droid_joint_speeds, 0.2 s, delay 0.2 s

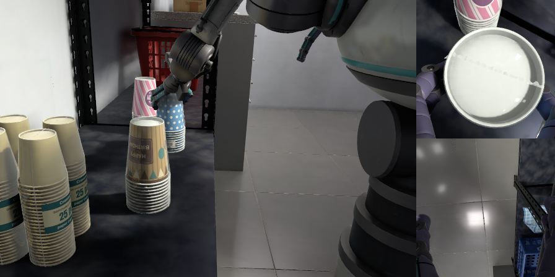R joints 140 -7 54 96 -33 -58 -22, 272 46 229, 0 0 -100, 0 100 0, 83, tips 0 -50 96, 8 49 97, -8 49 97. L joints 115 -6 -34 120 161 -46 -43, 358 352 108, 63 32 -71, 45 -89 0, 53, tips 0 35 96, 8 -28 97, -8 -30 97. Torso joints 149. Camera -376 268 290, 94 -1 -34, 1 -100 4

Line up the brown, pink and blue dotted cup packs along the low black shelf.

[0.00, 0.00, 0.00, 0.00, 0.00, 0.00, 0.00, 0.00, 0.000, 0.000, 0.000, 0.000, 0.000, 0.000, 0.000, 0.000, 0.000, 0.00, 0.00, 0.00, 0.00, 0.00, 0.00, 0.00, 0.32, 0.000, 0.008, -0.001, 0.000, -0.008, -0.003, 0.000, -0.006, -0.004, 0.000]
